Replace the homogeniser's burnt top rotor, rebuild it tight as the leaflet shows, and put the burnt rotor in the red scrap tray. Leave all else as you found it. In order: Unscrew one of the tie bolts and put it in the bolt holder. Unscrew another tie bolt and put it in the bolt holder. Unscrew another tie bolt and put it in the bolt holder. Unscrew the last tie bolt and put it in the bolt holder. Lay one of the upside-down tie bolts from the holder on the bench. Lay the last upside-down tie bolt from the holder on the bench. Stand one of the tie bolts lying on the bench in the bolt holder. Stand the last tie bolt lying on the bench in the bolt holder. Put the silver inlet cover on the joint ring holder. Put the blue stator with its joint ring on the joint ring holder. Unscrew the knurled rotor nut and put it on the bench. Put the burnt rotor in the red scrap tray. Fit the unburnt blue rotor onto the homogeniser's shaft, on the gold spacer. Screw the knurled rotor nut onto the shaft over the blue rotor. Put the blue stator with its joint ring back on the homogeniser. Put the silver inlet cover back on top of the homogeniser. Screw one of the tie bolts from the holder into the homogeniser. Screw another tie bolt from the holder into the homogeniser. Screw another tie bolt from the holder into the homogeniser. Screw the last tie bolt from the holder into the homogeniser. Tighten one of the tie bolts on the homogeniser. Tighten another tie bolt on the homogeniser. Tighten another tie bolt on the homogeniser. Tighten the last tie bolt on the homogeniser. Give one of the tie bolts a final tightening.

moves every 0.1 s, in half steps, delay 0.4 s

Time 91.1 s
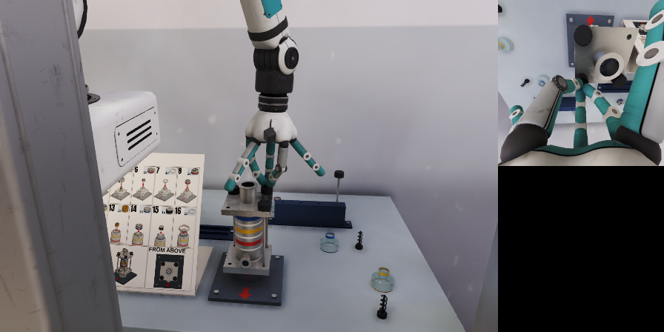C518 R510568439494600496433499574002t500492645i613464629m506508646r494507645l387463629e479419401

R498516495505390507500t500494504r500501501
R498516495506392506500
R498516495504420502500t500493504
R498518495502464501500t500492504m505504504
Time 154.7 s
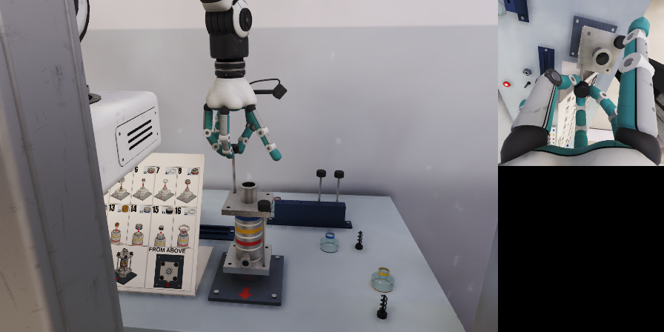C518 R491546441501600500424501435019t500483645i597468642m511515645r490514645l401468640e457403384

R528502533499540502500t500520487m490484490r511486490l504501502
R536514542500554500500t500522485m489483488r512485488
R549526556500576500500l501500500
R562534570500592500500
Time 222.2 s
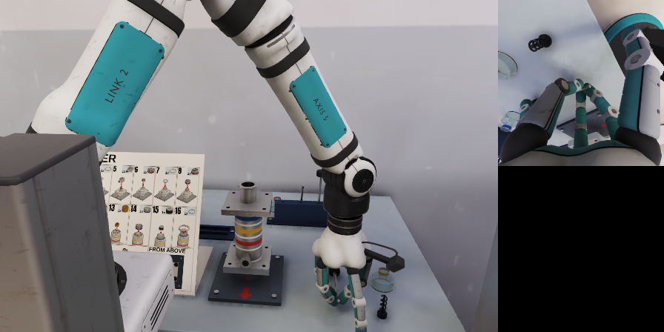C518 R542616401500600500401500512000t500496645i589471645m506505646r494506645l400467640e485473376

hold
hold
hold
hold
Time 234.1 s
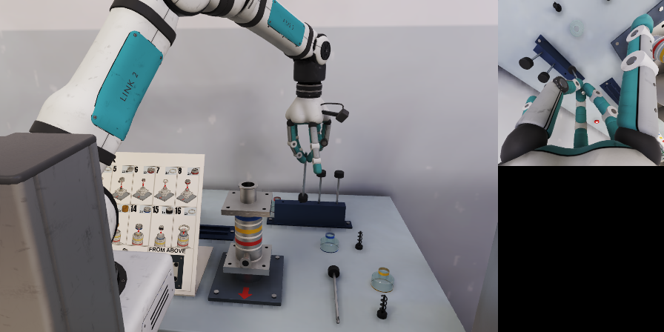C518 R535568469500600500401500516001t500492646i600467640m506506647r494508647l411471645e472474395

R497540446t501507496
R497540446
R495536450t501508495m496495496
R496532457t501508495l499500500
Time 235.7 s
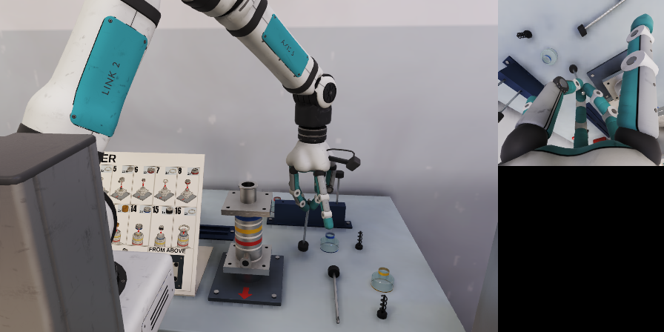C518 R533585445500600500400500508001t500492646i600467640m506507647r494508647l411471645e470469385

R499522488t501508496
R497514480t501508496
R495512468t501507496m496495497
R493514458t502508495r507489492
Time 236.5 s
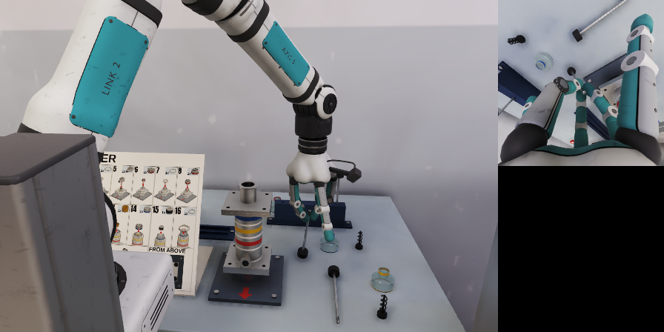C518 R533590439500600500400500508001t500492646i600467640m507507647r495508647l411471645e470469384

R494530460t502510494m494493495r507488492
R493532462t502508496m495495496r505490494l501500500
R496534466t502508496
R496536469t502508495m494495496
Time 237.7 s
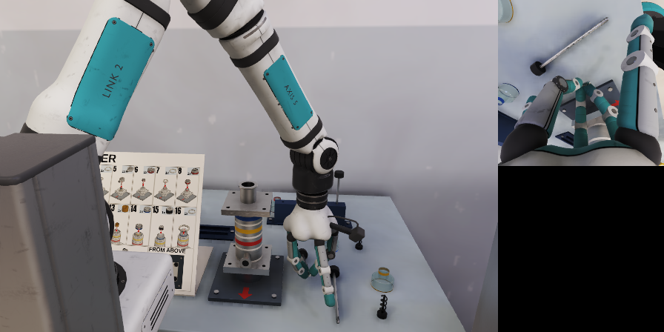C518 R530611418500600500400500508002t500491647i600467640m507507648r495506646l411471645e475470381

R497512496m493494495r506495496
Rm493494495l499499499
Rt500507496i501500499r506494496l498499499
R498504499t500508495m492493494r507493495
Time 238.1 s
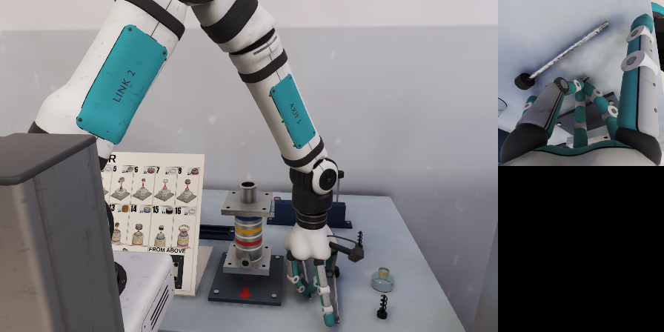C518 R530620416500600500400500508000t500495645i600467640m507505647r494505645l411471645e481474384

Rt500509494m492492493r507493494
Rt500510494m491492493r508492494
Ri503499498l501500500
Ri503499498l502501501
hold
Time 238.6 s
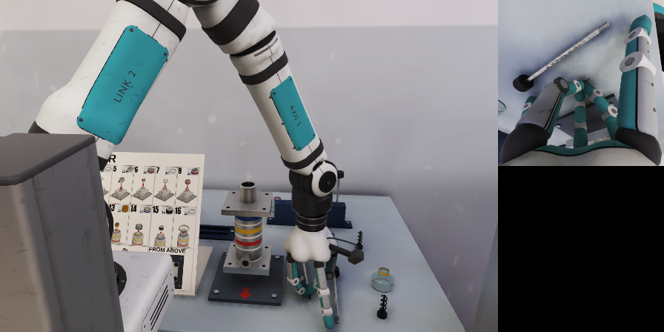C518 R530620416501600500400501508000t500495645i598468641m507505647r494505646l409471644e481474384

Rt500509494
Rt500504496i504499497m494496495r505496495l495498498
Rt500494500i507498494m500504498r499504499l487495492
Rt500486502i513496490m505510500r495510501l487496492
Rt500485503i513496489m505510501r494511502l483495488
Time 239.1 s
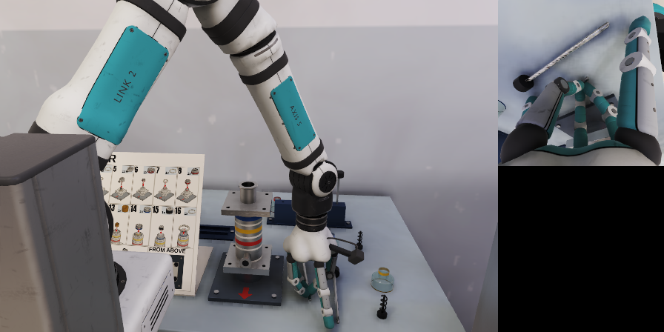C518 R530620416501600500400501508000t500495644i598468641m506505646r494505646l410471645e481474384

Rt500487503i509497492
Rt500495501i507498494l492497493
Ri505498495
Ri503499497
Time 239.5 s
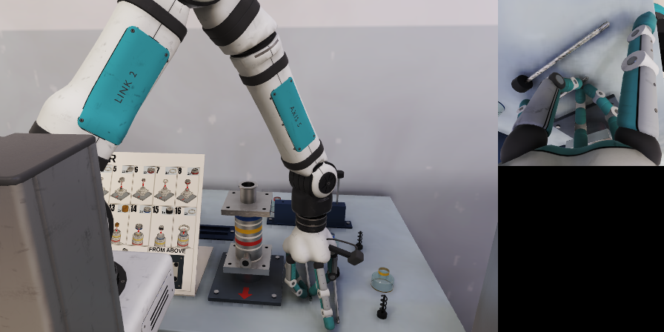C518 R530620416500600500400500508016t500483646i606466635m510513646r491512646l395466636e481474384

Ri503499497r499502500l497499497
Rt500501500
Rr499501500
Rt500502500i504499496
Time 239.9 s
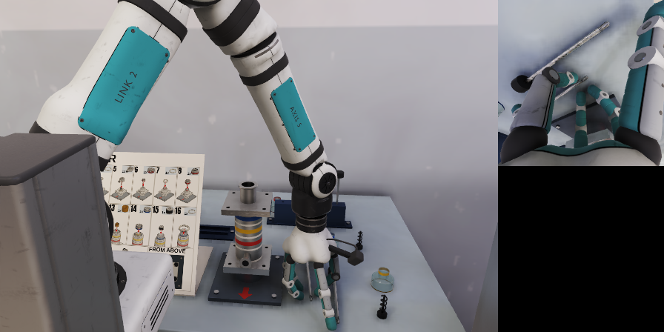C518 R530620416500600500400500508024t500478647i610464632m512516647r489516647l389464631e481474384

Rt500501500r500499500
hold
R498498499
R498488499
R498474499
R501466503
R500462509
R502450522
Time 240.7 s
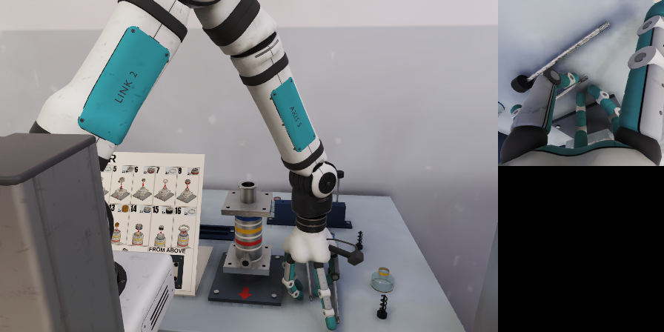C518 R530620416500600500400500508024t500480647i611464631m512516647r488516646l388464630e481473384

R503438529
R503442529
R502456522
R501476512
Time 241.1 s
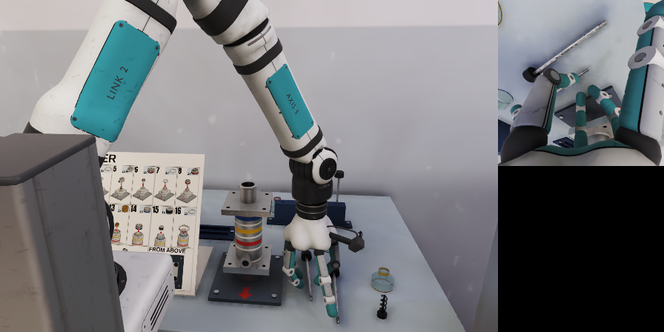C518 R530613417500600500400500508024t500480647i611464631m512516647r488516646l388464630e478471382

hold
R500498500
hold
hold
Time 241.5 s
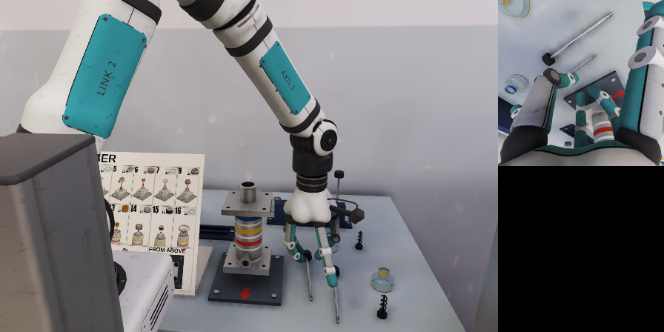C518 R531602423500600500400500508024t500480647i611464631m512516647r488516646l388464630e472468380

R520492509
R541484520
R560478528
R567476531
R560480528
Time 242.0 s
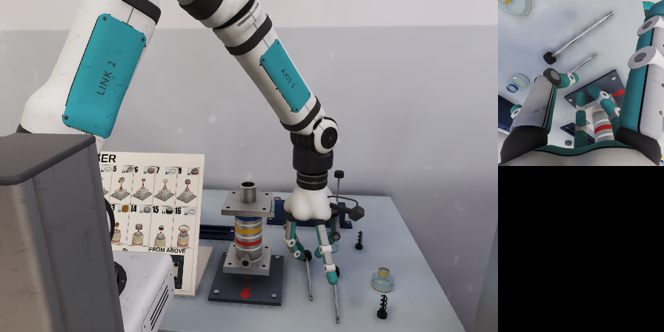C518 R532601424500600500400500508024t500480647i611464631m512516647r488516646l388464630e472468381

R543484521
R522490510
hold
hold
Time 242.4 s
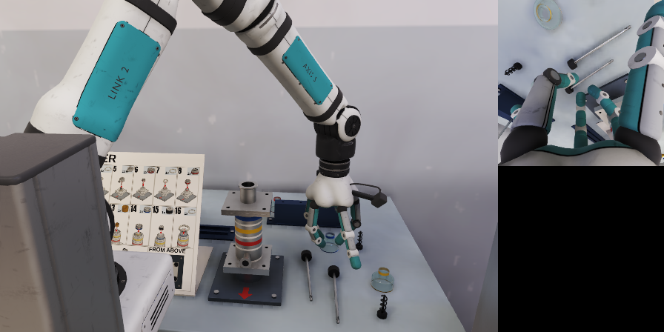C518 R545597430500600500400500508024t500480647i611464631m512516647r488516646l388464630e479472384

R498498499
hold
hold
Rt500496502i502499498m502503502r498503502l500500499
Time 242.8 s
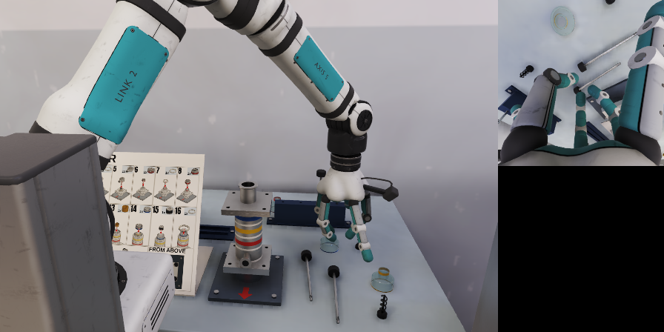C518 R548596432500600500400500508024t500480647i611464631m512516647r488516646l388464630e480474385

Rt500480506i496501504m512517506r489516506l506502505
Rt500458506i486504510m526537506r474536506l516505511
Rt500445499i478507513m534548499r466548499l521507512
Rt500452494i481506510m529541494r471541494l517506509
Rt500471494
Rl503501501
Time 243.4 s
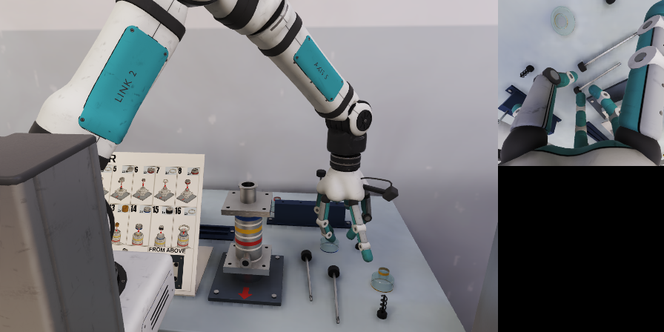C518 R548596432500600500400500508036t500473649i610464632m515521649r485521649l392465633e480474385

hold
Rm501501499
hold
R498498499500516500500t500504500i497501500m498497500r501497500l504501500
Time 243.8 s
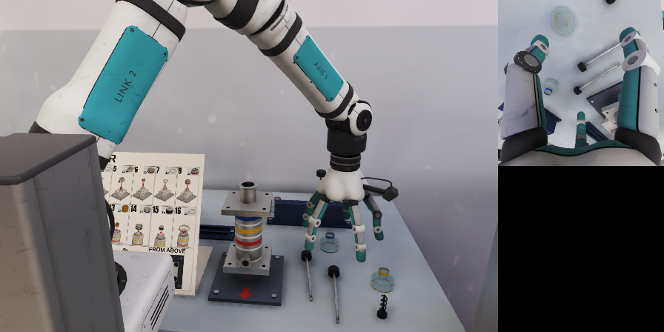C518 R548596432500600500400500508158t500412647i586472646m551571648r449571648l414472647e480474385

R498500499500544500500t500508500i493502500m496494500r504494500l507502500
R498500499500568500500t500510500i491503500m495492500r505492500l509503500
R498502499500582500500t500510499i490503499m495492499r506492499l509503499
R498502499500590500500t500508499i490503499m494492499r506492499l509503499
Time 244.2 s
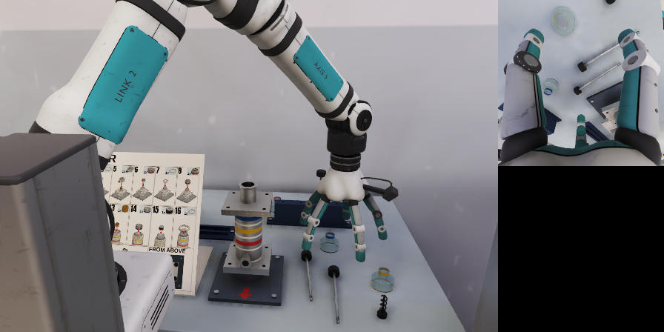C518 R548596432500600500400500508158t500410647i585472647m552573647r448572647l414472647e480474385

R496502498500592500500t500506500i490503500m494492500r506492500l510503500
R497500496500590500500t500505500i491503500m494492500r506492500l510503500
R499500497501590498500t500506500i490504500m494491500r506491500l511503500
R498502499501590498500t500507500i489504500m493491500r507491500l511504500
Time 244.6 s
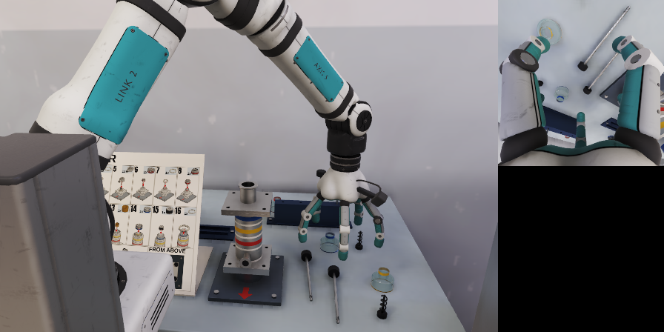C518 R548596432500600500418500558138t500423647i573476647m546562647r455562647l426476647e481474385

R496502498500590500500t500508500i489504500m493491500r507491500l511504500
R496502498500590500500t500508500i489503500m493491500r507491500l511504500
R498502499500590500500t500508500i489503500m493491500r507491500l511503500
R498502499500590500500t500508500i489503500m493490500r507491500l511503500
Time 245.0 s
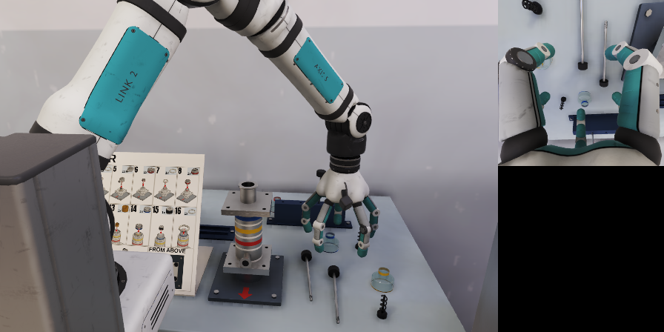C518 R548597432500600500473500596116t500431647i561480646m538552646r462552646l439480647e481474385

R498502499500592500500t500508500i489504500m493490500r507490500l511503500
R498502499500592500500t500509500i489504500m493490500r507490500l511504500
R498502499500590500500t500510500i489504500m493491500r507490500l511504500
R496500498501590498500t500511500i489504500m493491500r507491500l511504500
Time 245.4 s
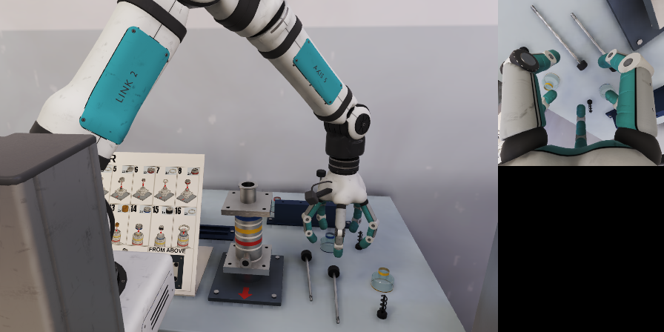C518 R548598432500600500530500595095t500439647i550484646m531543646r469543647l450484647e481474385

R496500498501590498500t500511500i489504500m493491500r507491500l511504500
R499502497502590501500t500511500i490503500m494491500r503496500l507502500
R499502497502592501500t500511500i495501500m497496500r503495500l505502500
R498502499500592500500t500511500i496501500m498497500r502496500l504501500
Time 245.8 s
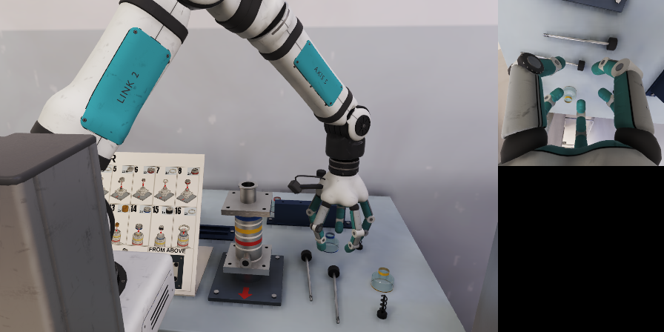C518 R548599432500600499588500548065t500452647i535489647m522530647r479530647l465489647e481474386

R496500498500590500500t500506500i499500500r501499500l501500500
R498502499500590500500t500505497i491503496m494492496r506492496l510503496
R498502499500590500500t500502500i499500500m500499500r501499500l501501500
R498502499500590500500t500501500i499500500m500499500r500499500l501500500
